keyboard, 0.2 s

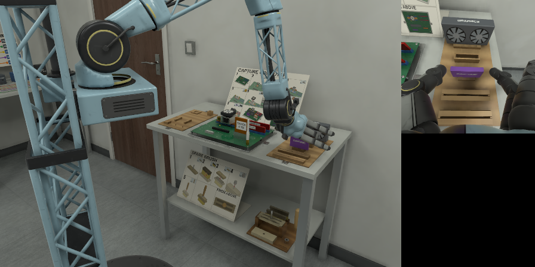R 402 493 1171, 51 61 60, 77 -1 -64, 94, tips 0 -59 176, 30 122 160, 0 58 178, -30 125 157. Base. Camera 570, -1 38 93, 100 2 0

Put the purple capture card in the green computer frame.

> d4 f11 w6
